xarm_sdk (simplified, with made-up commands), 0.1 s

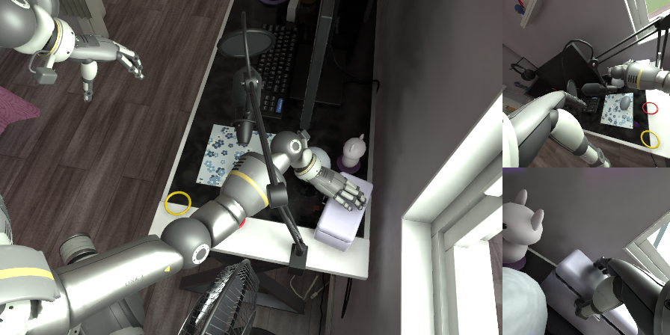R 811 -198 63, 13 -20 -97, 51 -82 24, 74, tips 14 24 102, 17 109 91, 2 114 91, -11 109 89, -24 89 85. L 455 89 414, 0 0 -100, -100 0 0, 81, tips 13 10 103, 18 -89 104, 3 -90 105, -11 -90 102, -24 -88 86. Camera 382 -459 957, 29 42 -86, 83 -56 0
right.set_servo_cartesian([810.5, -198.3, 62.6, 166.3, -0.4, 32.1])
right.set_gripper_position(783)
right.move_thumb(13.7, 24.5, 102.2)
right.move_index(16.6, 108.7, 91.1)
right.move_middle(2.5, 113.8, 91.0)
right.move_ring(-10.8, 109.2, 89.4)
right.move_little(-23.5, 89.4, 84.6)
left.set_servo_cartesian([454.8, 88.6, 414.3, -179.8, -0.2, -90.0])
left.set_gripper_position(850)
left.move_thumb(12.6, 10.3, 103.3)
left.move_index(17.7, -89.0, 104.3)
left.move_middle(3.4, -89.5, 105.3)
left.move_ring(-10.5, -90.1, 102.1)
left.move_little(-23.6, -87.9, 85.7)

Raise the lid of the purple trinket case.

right.set_servo_cartesian([804.5, -203.4, 27.3, 173.7, 1.1, 32.0])
right.set_gripper_position(630)
right.move_thumb(15.5, 47.0, 93.9)
right.move_index(16.5, 45.2, 100.4)
right.move_middle(3.8, 65.6, 103.7)
right.move_ring(-10.3, 104.9, 92.2)
right.move_little(-23.5, 87.7, 85.6)
left.set_servo_cartesian([456.9, 89.0, 408.8, -180.2, -0.2, -90.0])
